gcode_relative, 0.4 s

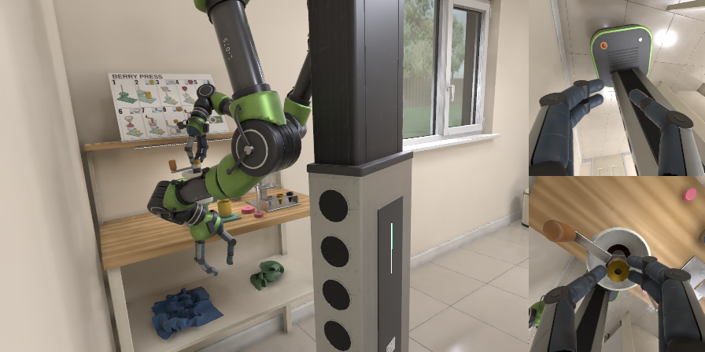R 545 -6 1132, 15 8 -99, 43 -90 0, 27, tips 0 -22 145, 12 22 146, -12 21 147. L 226 152 873, -20 -17 -97, -20 -96 20, 34, tips 0 26 145, 12 -25 146, -12 -25 146. Base. Camera -421 602 1255, 70 -69 -18, -71 -70 -7

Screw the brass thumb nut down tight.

T1 G91 G1 X1.0 Y-0.2 Z-0.6 A-0.5 B0.0 C-42.0 S6.2
T1 M100 (thumb) 0.0 5.2 -1.7
T1 M100 (index) 0.0 -3.5 -1.4
T1 M100 (middle) 0.0 -4.5 -0.7
